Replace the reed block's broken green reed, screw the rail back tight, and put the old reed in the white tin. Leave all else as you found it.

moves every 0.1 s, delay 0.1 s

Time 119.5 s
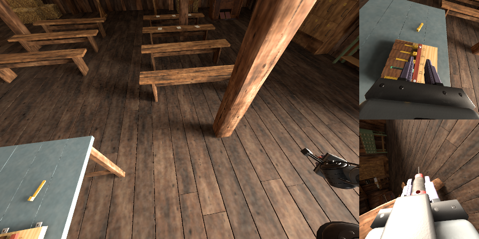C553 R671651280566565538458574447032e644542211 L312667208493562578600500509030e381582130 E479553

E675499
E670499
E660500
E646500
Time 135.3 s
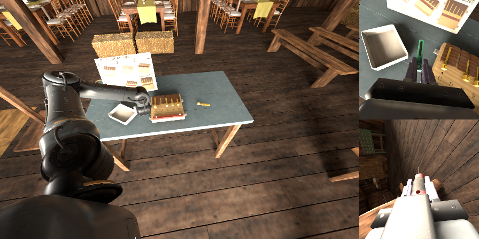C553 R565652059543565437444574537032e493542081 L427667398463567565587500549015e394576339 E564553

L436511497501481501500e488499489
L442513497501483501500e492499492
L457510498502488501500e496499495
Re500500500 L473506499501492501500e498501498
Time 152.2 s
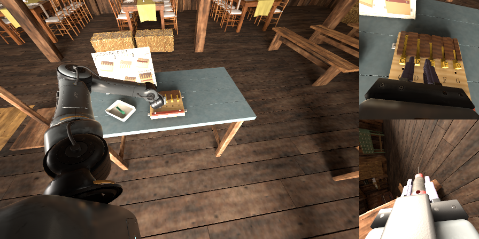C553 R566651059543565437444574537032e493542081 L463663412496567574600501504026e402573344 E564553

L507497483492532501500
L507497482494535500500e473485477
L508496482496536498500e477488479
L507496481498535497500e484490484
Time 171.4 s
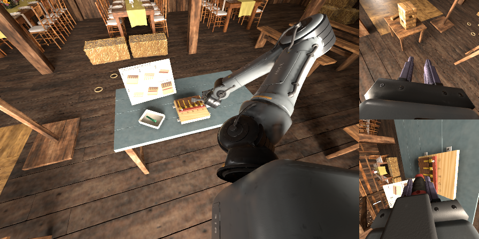C553 R539651404501565576525574437032e586541345 L409643064430561536545500589030e520567077 E420553

hold
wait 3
R500500504496499500500
R501500510491499499500
R503500519483498498500
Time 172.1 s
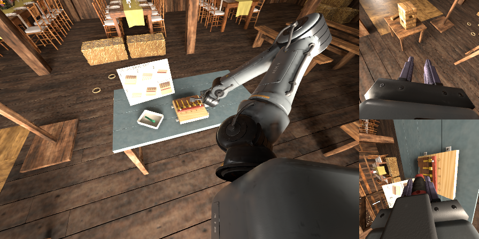C553 R538651405500566575525572436032e585541346 L410643063429561535544500590030e521567078 E419553

R504500526475497497500
R505499530470496497500e489502509
R505498530469496497500
R504497527471496498500
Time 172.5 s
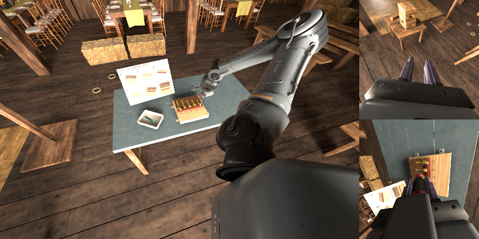C553 R540652416500588548531545416032e582540347 L410643064429562535544500590030e521567077 E419553

R503497525473496499500e458512528
R502501520477497500500e456516527
R502507515484498500500e464519521
R502510508491499500500
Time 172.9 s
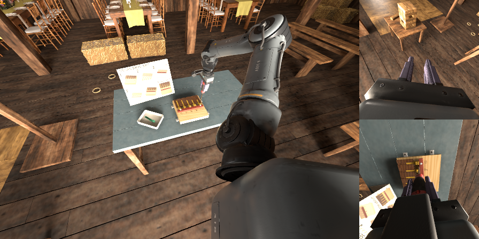C553 R541651427500600508537507407032e566546359 L410643064429561535545500590030e521567077 E419553

R501510503
R500506501
hold
R500500500
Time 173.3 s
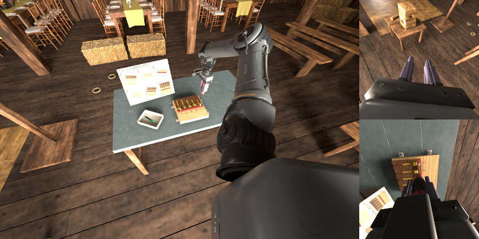C553 R542655429500600500538500407032e560551362 L410643064429562535544500590030e521567077 E419553

hold
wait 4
R501508500500511500500
R503515500500521500500
R502514499500516500500
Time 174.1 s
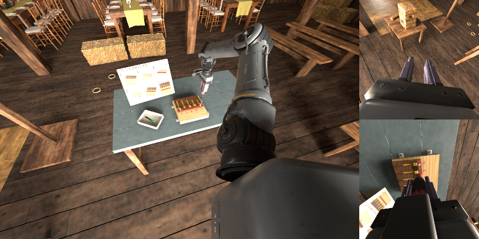C553 R542656429500600500531500405032e560552363 L410643064429561535544500590030e521567077 E419553

R501508500500507500500
R500507500500503500500
R499508500500506501500
R500506499500525500500
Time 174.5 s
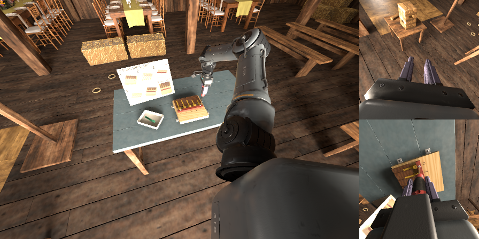C553 R543661429500600500516500401032e560555363 L410643064429561535544500590030e521567077 E419553

R499505498500545500500
R499505497501553499500e510511499
R499505497501555499500e510512499
R499505498501556500500
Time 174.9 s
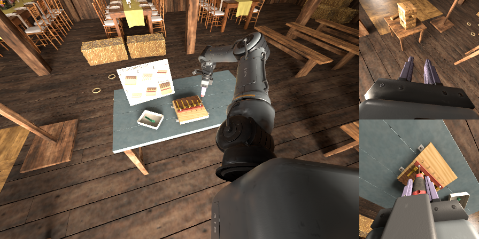C553 R542662428500600499460499408032e563559363 L410644064429561535544500590030e521567077 E419553

R498505498500556500500
R497505499500555500500
R497505499501555500500
R497505499501556500500
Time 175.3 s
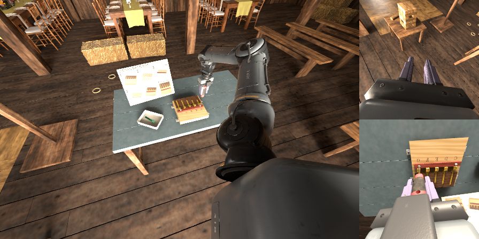C553 R542662428500600499405500469032e565562363 L410644064429561535544500590030e521567077 E419553

R497505499501556500500e504513500
R497505500500556500500
R498505501500556501500
R498505501501555501500
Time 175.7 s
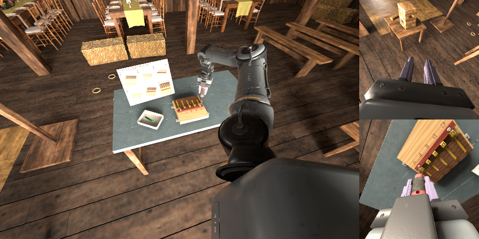C553 R541662428501600499414501552032e566567363 L410644064429561535544500590030e521567077 E419553

R498505501501555500500
R498504501501556500500
R499504502501556500500
R499504502501556501500
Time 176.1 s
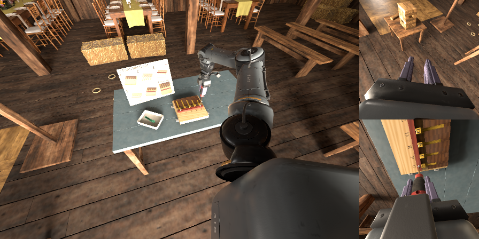C553 R541662428501600500482501598032e566569364 L410644064429561535544500590030e521567077 E419553

R500504502501555501500
R500504502501555501500e501502499
R500504502501556500500e499501500
R501505501501556500500
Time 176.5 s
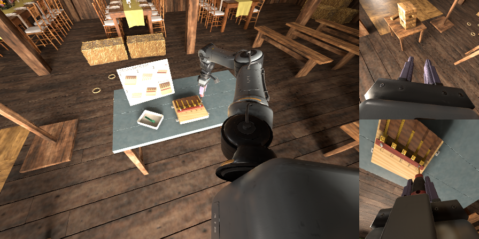C553 R541662429500600499562500579032e565571364 L410643064429561535544500590030e521567077 E419553

R502504501501556501500
R502505500501556501500e503499498
R501505500501556500500e502498499
R501504499501555500500
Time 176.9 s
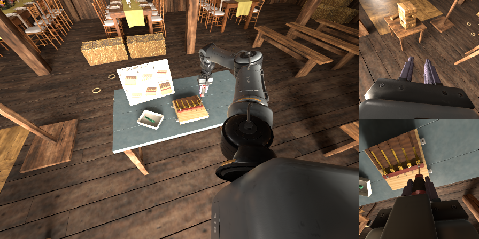C553 R542663430500600499600500505032e565572364 L410644064429561535544500590030e521567077 E419553

R501503499501551500500
R501494499501533501500
R500485500501508501500
R500483501500482501500e502488499
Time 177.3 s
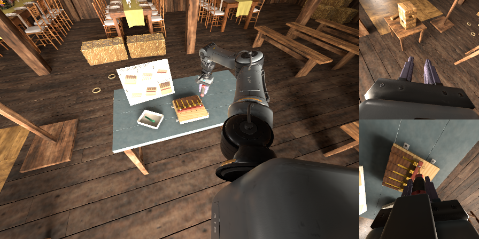C553 R542661429500600500580500440032e566572364 L410643063429562535544500590030e522567078 E419553

R499488501500462500500e496488500
R498494500500452500500
R498498500500448500500
R499499500500447500500
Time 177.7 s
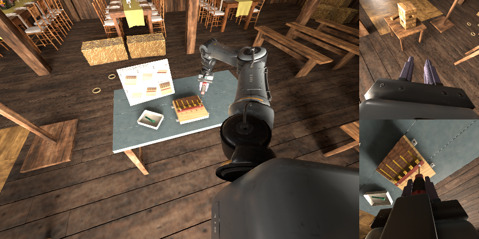C553 R541656430499600500599501484032e567568363 L410643064429561535544500590030e521567077 E419553

R498500499500446500500
R498500499500446500500
R498500499501446500500
R498500499501446500500
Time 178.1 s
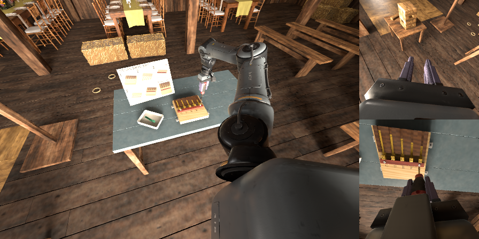C553 R541656429500600500579501562032e565565363 L410643064429561535544500590030e521567077 E419553

R500500498500446500500
R500500498500446500500e500494499
R500500498501446500500
R500500498501446500500
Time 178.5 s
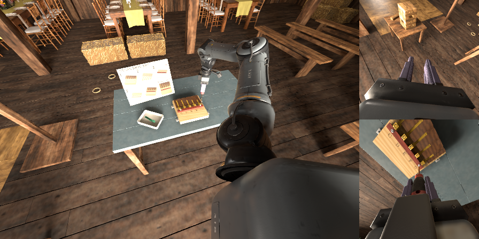C553 R540656429500600500507500600032e565561363 L410643064429561535544500590030e521567077 E419553

R501499498500446500500
R501499499500446500500
R501500499500446500500
R502500499500446500500
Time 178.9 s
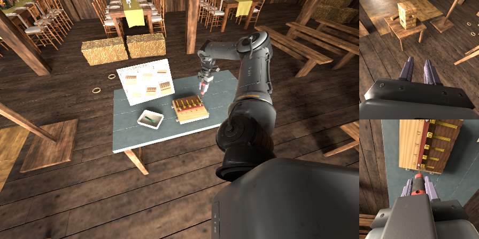C553 R541655428500600500431500573032e564556362 L410643064429561535544500590030e521567077 E419553

R502500499501446500500
R502500500501446501500
R503500500500446500500
R503499501500446500500e493491499
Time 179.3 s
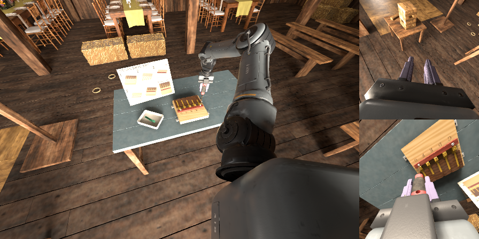C553 R541656427500600500400500498032e561551362 L410643064429561535544500590030e521567077 E419553

R501499501500446500500
R501500501500454500500
R501500501500464500500
R501500501500478501500
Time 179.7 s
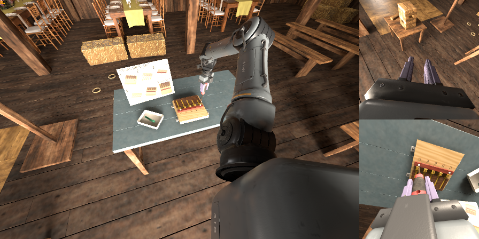C553 R542655428500600500430500428032e557546362 L410643064429561535544500590030e521567077 E419553

R501499500500492501500
hold
R500500500
hold
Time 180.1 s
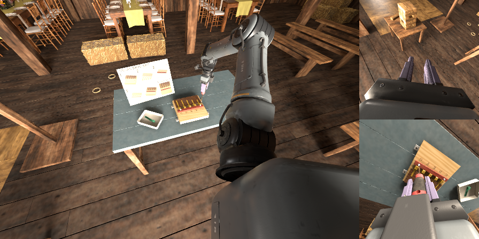C553 R542655428499600500446499416032e556545361 L410643064429561535544500590030e521567077 E419553

hold
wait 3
R500510500500501499500
R500519500
R500519499500502500500
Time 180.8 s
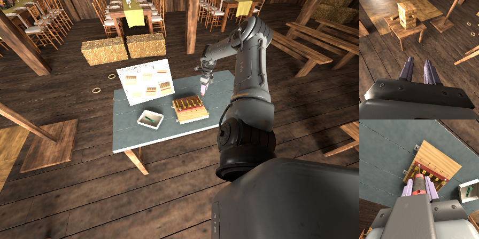C553 R542659428500600500445500416032e556546362 L410643064429561535544500590030e521567077 E419553

R500512500501506500500
R499505500500525500500
R499505498501546500500
R498505498501555499500
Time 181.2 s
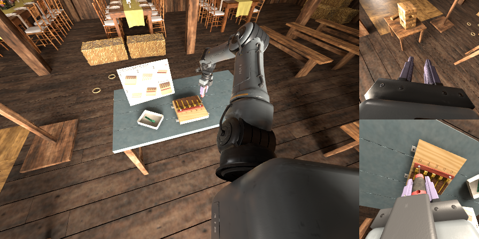C553 R542662428500600499425499434032e556551363 L410643064429561535544500590030e521567077 E419553

R498505499501557499500
R497505499501557500500
R498505499501557500500
R498505500500557500500
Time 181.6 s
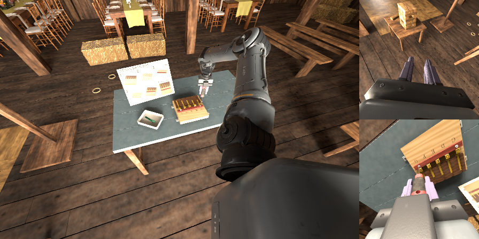C553 R541662427500600500401500515032e560554363 L410643064429561535544500590030e521567077 E419553

R497505501500557500500e507516501
R497505501501557500500
R498505501501557500500
R499505502501557500500
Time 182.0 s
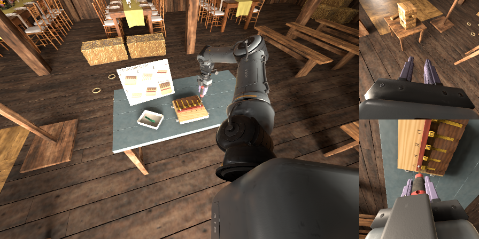C553 R540662428500600500447501585032e563560364 L410643064429561535544500590030e521567077 E419553

R499505502501557500500
R500505502501557500500
R500505502501557500500
R501505502501557500500
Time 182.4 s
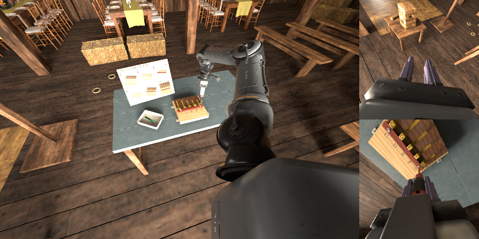C553 R540662429501600499530501595032e563564364 L410643064429561535544500590030e521567077 E419553

R501505502501557500500
R502505502501557500500
R502505501501557500500
R502505500502557500500e507510498
